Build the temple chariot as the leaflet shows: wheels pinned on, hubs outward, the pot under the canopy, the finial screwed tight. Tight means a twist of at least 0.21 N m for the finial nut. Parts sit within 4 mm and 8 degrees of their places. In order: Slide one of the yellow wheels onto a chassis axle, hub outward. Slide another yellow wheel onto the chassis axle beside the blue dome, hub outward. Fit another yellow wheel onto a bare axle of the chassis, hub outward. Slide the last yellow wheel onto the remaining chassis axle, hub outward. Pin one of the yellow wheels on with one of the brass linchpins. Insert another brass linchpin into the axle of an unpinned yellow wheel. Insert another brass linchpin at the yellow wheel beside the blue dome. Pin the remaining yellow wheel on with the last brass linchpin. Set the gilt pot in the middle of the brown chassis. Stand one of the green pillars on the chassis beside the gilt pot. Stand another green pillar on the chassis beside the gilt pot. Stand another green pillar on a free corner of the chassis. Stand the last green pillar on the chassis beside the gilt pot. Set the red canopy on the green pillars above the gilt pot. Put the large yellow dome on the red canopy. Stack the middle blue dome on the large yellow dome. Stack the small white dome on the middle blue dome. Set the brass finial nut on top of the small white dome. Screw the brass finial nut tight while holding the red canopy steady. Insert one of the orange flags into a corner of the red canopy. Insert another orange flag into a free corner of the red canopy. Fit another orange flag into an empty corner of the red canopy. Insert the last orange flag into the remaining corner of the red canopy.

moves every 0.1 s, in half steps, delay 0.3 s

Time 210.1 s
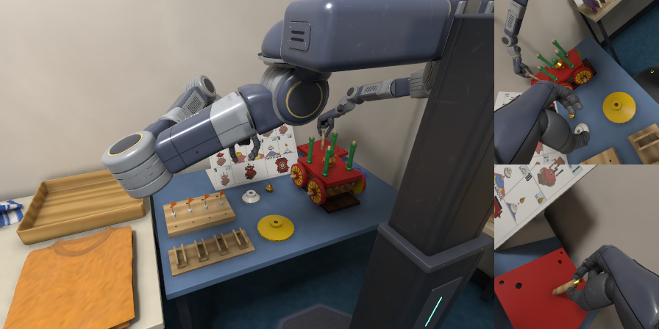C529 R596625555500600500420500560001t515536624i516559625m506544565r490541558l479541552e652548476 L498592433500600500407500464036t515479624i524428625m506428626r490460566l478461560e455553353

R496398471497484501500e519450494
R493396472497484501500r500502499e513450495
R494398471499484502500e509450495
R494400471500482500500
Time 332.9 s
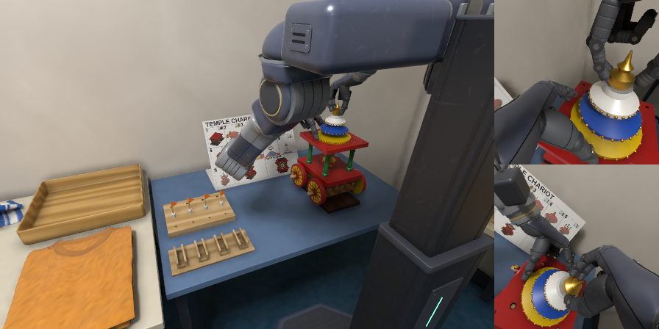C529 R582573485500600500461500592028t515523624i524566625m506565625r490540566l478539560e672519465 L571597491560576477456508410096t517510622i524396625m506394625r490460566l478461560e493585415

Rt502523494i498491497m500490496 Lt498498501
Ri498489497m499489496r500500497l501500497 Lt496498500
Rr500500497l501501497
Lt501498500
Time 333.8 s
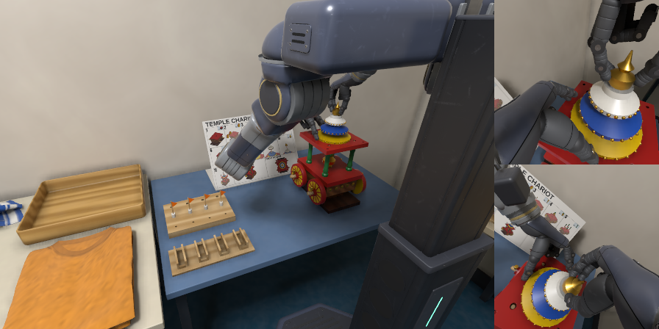C529 R582573485500600500461500592023t515525624i523564625m505562625r490540561l479540555e672519465 L571597491560576477456508410096t517510622i524396625m507394625r490460566l478461560e493585415

R499500497500522500500 Lt501498500
R499498497500530500500r500501499l500501499e465484525 Lt498498500
R498498499500532500500t504523493i499489496m500489495 Lt496498501m496501501
R498500499500530500500t506526491i498487495m500486494l500501499 L500512496
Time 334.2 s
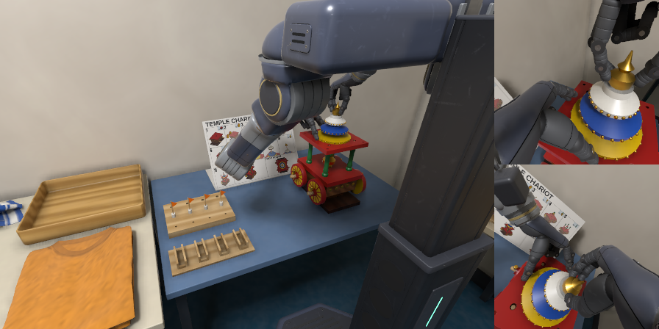C529 R582573485500600500464500593023t515525624i523564625m506562625r490541557l479540552e671519466 L571597491560576477456508410096t516510622i524396625m507394625r490460566l478461560e493585415

R499498497500530500500t508529490i498487495m500485493r499501499 Lt496498500
R499498497500522500500
Rt511529490 Lt497498500
Rm498484493 Lt499498500m496501500
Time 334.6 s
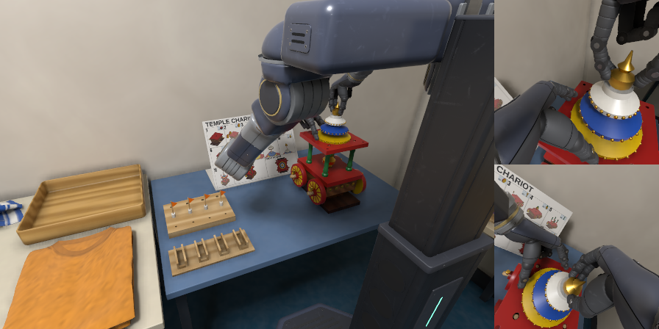C529 R582573485500600500486500599022t510526624i524562625m506563625r490542557l478541551e664517471 L571597491560576477456508410096t516510623i524396625m506394626r490460566l478461560e493585415

Lt501498501
Rt513529490r500501500 Lt497498500
L500512496497498501500m496501500
R498498499500512500500 Lt498498500
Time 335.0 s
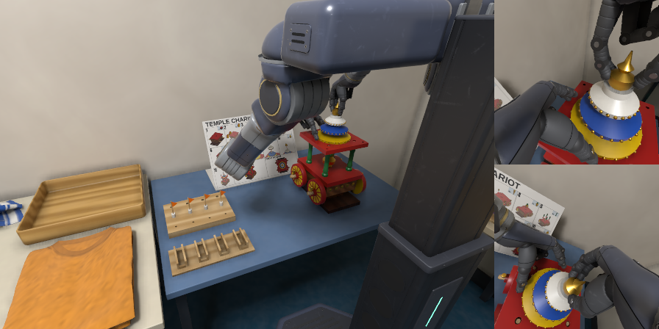C529 R582573485500600500495500600022t509526624i524562625m507563625r489542556l478542551e661517473 L571597491560576477456508410096t516510622i524396625m506394626r490460566l478461560e493585415

R498498499500524500500e470490516 Lt497498500
R496498498500528500500t513529489 Lt501498501
R496498498500528500500 L499512497
R496498498500518500500 Lt498498501m496501501
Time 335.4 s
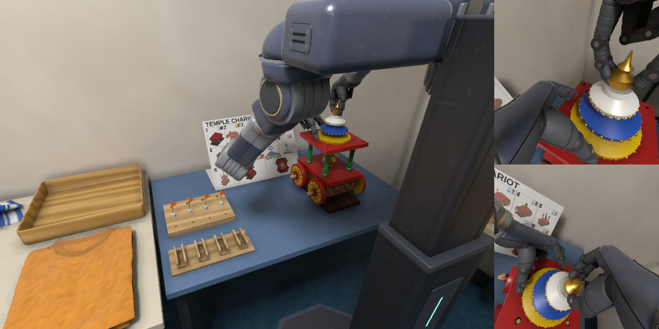C529 R582573485500600500498500600022t511526624i524562625m505563625r490543556l478542551e659517474 L571597491561576477457507410096t516510622i524396625m506393625r490460566l478461560e493585414

Rt514529489i497487495 Lt496497500
Lt497497500
Lt496497500
Rt512524492i497489496m500487494 Lt498497501
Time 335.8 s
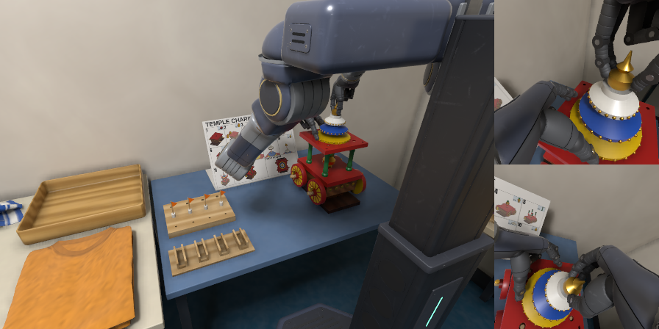C529 R582573485500600500515500599021t511527623i524563625m505563625r490543556l478542551e653515477 L571597491561576477457508410096t517510622i524396625m506393625r490460566l478461560e493585414

Rt505509498i499496499m500495498 Lt497497501
R500500500500498500500t500499500i500501500m500501500
R501500498500490500500t500498500i501502500m500502500 Lt501498500
R501500498500482500500t501497500i500503500m500503500 Lt498498500
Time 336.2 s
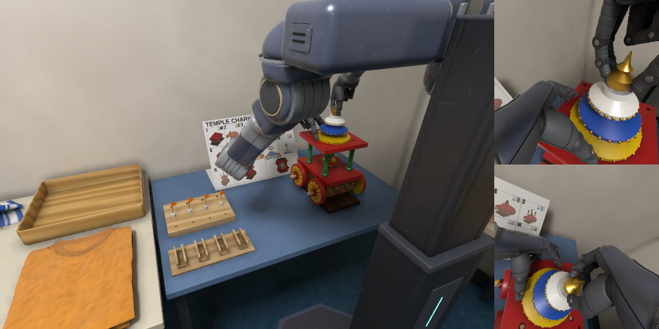C529 R582573485500600500515500599022t511526624i524563625m506563625r490543556l478542551e653515477 L571597491561576477457507410096t516510622i524396625m506394625r490460566l478461560e493585414

R501500498500474500500t501497500i500504500m500503500 Lt495498500
R501498498500470500500t502494500i500508500m500509500r500500503l500499501e537500478 L502512496496498503500t495498501
R503498499500470500500t503496500m500507500r500498506l501498505 L502512496496496503500
R503500499500468500500t503498501r500499504l500499504 Lt500498500
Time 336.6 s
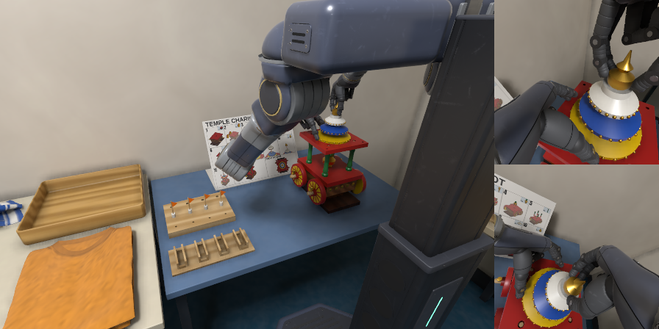C529 R582573485500600500504500600028t511523624i524566625m506566625r490543556l478542551e656516476 L571597491561576478457508410096t518510622i524396625m506393625r490460566l478461560e493585414

R503500499500468500500m501501500r500498506l500499503 L501514498499496502500t497498500
R502500501500470500500i499500501r500498503l501498503 L502514496t500498500
R500500500500472500500t501501500r500498503 Lt497497500
R500500500500476500500r500500502l501499503e526504479 L500514496496498503500t496497500
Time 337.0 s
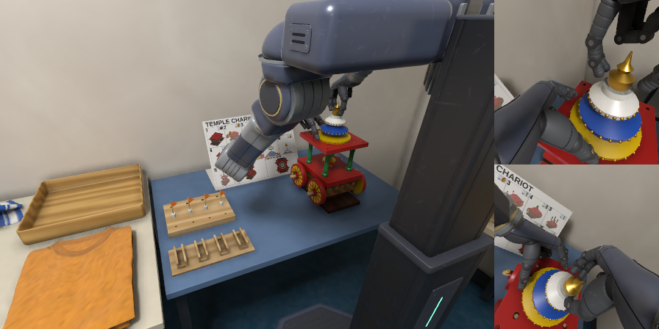C529 R582573485500600500480500598040t514519624i524573625m506574625r490542561l478540555e664517471 L571597491561576479459508409096t517510622i524396625m506393625r490460566l478461560e493585414

R501500498500486500500r500500502
Lt497497501
Rl500501501 Lm496502501
Lt499498501
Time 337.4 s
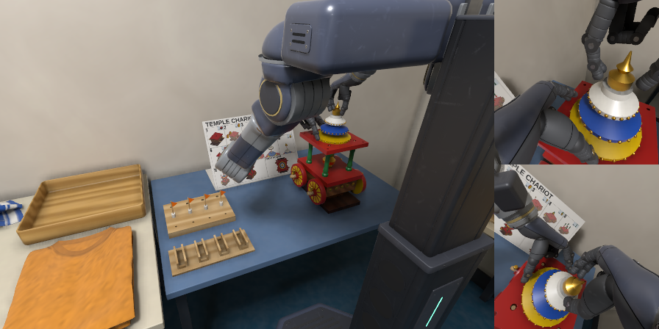C529 R582573485500600500462500592039t515520624i524573626m507574625r490540565l479538558e671519466 L572597491561576480460508409096t516510622i524396625m506393625r490460566l478461560e493586413

Rl500501501 L501514498t497497500
hold
Rt500505500i500493499m500495500 Lt498497500
Lt499497501
Ri500494500m500495500 Lt497497501m496502500
Rt500504500i500496500m500495500 Lt501497501
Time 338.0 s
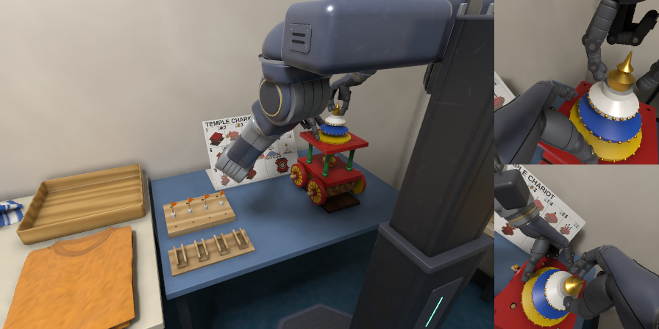C529 R582573485500600500461500592038t515520624i523573626m507573625r490540566l479539560e672519465 L572597491561576480460508409096t516511622i524396625m506393625r490460566l478461560e493586413

Rt500499500i500501500m500495500 Lt497497501
Rm500495500 Lt497497501
Rt501505499i500497499m500498499 Lm495502501
Rt502517496i499490498m499493497r500501498l500500498 Lt498497500
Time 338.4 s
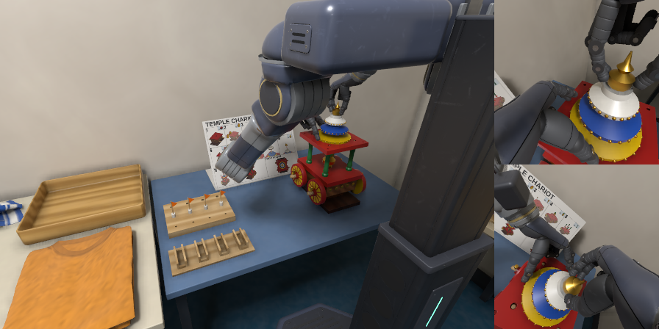C529 R582573485500600500461500592027t515525624i524567626m507567625r490540566l479539560e672519465 L572597491561576480460508409096t517511622i524396625m507394625r490460566l478461560e493586413

Rt502520495i499489498m499492496r500500497l501500497 Lt501497500
Rt502520494i499489497m499491496 Lt497497500
Rt502521494i498489497m500490496r500500497l501501497 Lt499497501
Rt502522493i498488496r500500497 Lt498497501
